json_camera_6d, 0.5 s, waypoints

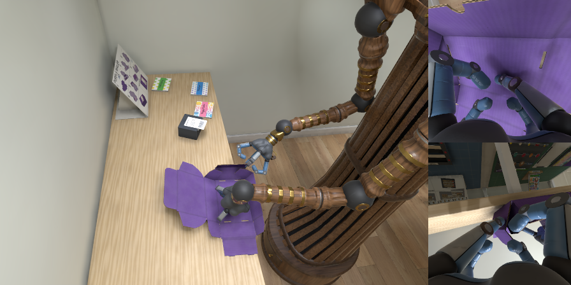R 146 125 1345, -71 70 7, -11 -1 -99, 13, tips 0 2 178, 35 0 132, 1 34 132, -34 0 132. L 82 285 1228, -8 39 92, 74 64 -20, 13, tips 0 -2 176, 35 0 132, 0 -34 132, -34 0 132. Base. Camera 1107, 5 -68 -73
{"right": {"position": [0.146, 0.125, 1.345], "rotation": [0.698, 0.711, -0.089, -0.112, -0.014, -0.994], "gripper": 0.013, "thumb": [0.000, 0.002, 0.178], "index": [0.035, 0.000, 0.132], "middle": [0.001, 0.034, 0.132], "ring": [-0.034, 0.000, 0.132]}, "left": {"position": [0.082, 0.285, 1.228], "rotation": [0.666, -0.666, 0.337, 0.742, 0.639, -0.204], "gripper": 0.013, "thumb": [0.000, -0.002, 0.176], "index": [0.035, 0.000, 0.132], "middle": [0.000, -0.034, 0.132], "ring": [-0.034, 0.000, 0.132]}, "base": [0.000, 0.000, 0.000]}

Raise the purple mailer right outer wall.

{"right": {"position": [0.143, 0.130, 1.368], "rotation": [0.608, 0.780, -0.151, -0.200, -0.034, -0.979], "gripper": 0.014, "thumb": [0.000, 0.001, 0.178], "index": [0.035, 0.000, 0.132], "middle": [-0.001, 0.034, 0.132], "ring": [-0.034, 0.000, 0.132]}, "left": {"position": [0.084, 0.291, 1.234], "rotation": [0.657, -0.673, 0.340, 0.750, 0.628, -0.206], "gripper": 0.029, "thumb": [0.000, 0.013, 0.185], "index": [0.035, 0.000, 0.132], "middle": [0.000, -0.034, 0.132], "ring": [-0.035, 0.000, 0.132]}, "base": [0.000, 0.000, 0.000]}
